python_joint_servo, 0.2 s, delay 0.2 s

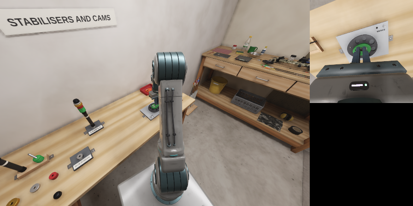R joints 26 26 1 103 0 51 -27, 509 -210 85, -1 1 -100, -3 100 1, 7. Torso joints 448. Base. Camera -4 108 645, 63 -37 -68, -51 -86 0
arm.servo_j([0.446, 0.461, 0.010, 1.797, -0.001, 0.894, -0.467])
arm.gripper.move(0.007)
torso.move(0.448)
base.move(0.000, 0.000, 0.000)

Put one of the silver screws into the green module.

arm.servo_j([0.425, 0.529, -0.052, 1.691, 0.041, 0.932, -0.257])
arm.gripper.move(0.000)
